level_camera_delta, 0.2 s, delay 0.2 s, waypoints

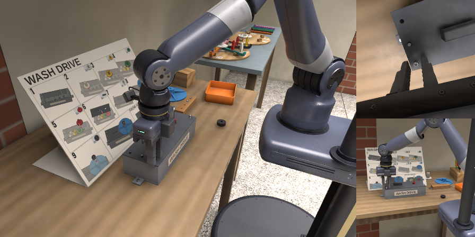R -40 409 503, 0 100 1, 40 -1 91, 22. Base. Camera 493, 2 51 86, 100 -4 0

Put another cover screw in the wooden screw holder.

R500500500500501500478 B500499500
